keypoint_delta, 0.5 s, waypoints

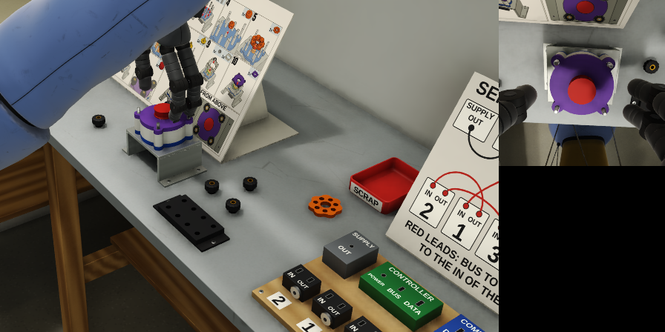R -114 691 1226, 0 100 0, 61 -1 -79, 95, tips 0 -60 177, 15 58 178, -15 58 179. Camera 832, 3 56 83, 100 -5 0

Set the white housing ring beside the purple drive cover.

R500553500497499504503501498t500500500i500500500m500500500
